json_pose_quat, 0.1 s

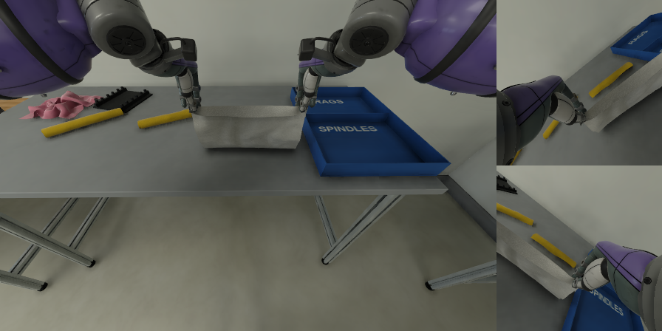R 597 -131 1033, 14 2 -99, 98 10 14, 0, tips 15 38 126, 22 51 126, 4 49 126, -12 47 122. L 594 131 1034, 14 -2 -99, -98 11 -14, 0, tips 15 -39 125, 22 -52 126, 4 -50 126, -12 -47 122. Base. Head 0 46. Camera 187 0 1239, 70 0 -72, 0 -100 0
{"right": {"position": [0.597, -0.131, 1.033], "rotation": [0.047, 0.669, 0.740, 0.053], "gripper": 0.000, "thumb": [0.015, 0.038, 0.126], "index": [0.022, 0.051, 0.126], "middle": [0.004, 0.049, 0.126], "ring": [-0.012, 0.047, 0.122]}, "left": {"position": [0.594, 0.131, 1.034], "rotation": [0.047, -0.667, 0.742, -0.053], "gripper": 0.000, "thumb": [0.015, -0.039, 0.125], "index": [0.022, -0.052, 0.126], "middle": [0.004, -0.050, 0.126], "ring": [-0.012, -0.047, 0.122]}, "base": [0.000, 0.000, 0.000], "head": [0.000, 0.800]}

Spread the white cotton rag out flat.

{"right": {"position": [0.618, -0.133, 1.056], "rotation": [0.060, 0.667, 0.739, 0.068], "thumb": [0.015, 0.051, 0.121], "index": [0.021, 0.043, 0.123], "middle": [0.005, 0.045, 0.124], "ring": [-0.012, 0.048, 0.122]}, "left": {"position": [0.616, 0.130, 1.056], "rotation": [0.060, -0.666, 0.741, -0.067], "thumb": [0.016, -0.052, 0.121], "index": [0.020, -0.043, 0.123], "middle": [0.004, -0.048, 0.124], "ring": [-0.012, -0.048, 0.122]}, "head": [0.000, 0.798]}
